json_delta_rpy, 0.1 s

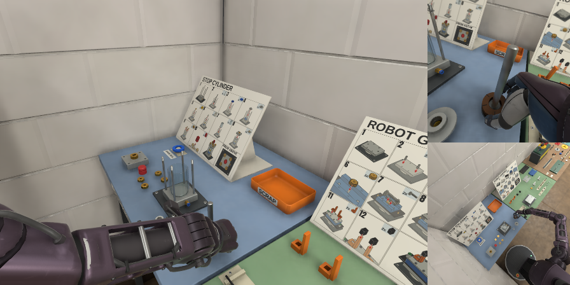R 490 -327 872, -1 46 -89, 100 3 0, 27, tips 13 12 104, 12 67 105, 6 36 59, -8 34 52, -18 33 48. Base. Camera 279 -690 1328, 47 77 -44, 85 -52 -1

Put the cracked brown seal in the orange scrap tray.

{"arm": {"position": {"x": 0.0, "y": 0.0, "z": 16.5}, "grip": 0.16, "middle": {"middle_x": 0.0, "middle_y": 0.0, "middle_z": -1.4}}}
